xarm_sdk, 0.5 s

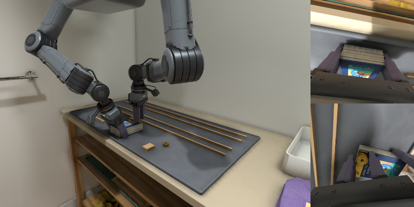R 140 -15 67, 0 1 -100, -91 -41 0, 33. L 44 11 23, 39 -1 -92, 2 100 0, 84. Base. Camera -378 -634 372, 68 68 -28, 71 -71 1
right.set_servo_cartesian([140.3, -15.3, 67.0, -179.9, 0.3, -65.5])
right.set_gripper_position(298)
left.set_servo_cartesian([43.8, 10.7, 22.9, -179.8, 23.0, 178.9])
left.set_gripper_position(760)
base.move(0.0, 0.0, 0.0)

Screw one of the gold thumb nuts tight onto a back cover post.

right.set_servo_cartesian([139.6, -14.8, 66.9, -180.0, -0.1, -2.9])
right.set_gripper_position(293)
left.set_servo_cartesian([43.7, 10.9, 22.7, -179.8, 23.0, 179.0])
left.set_gripper_position(642)
base.move(-0.1, 0.0, 0.0)
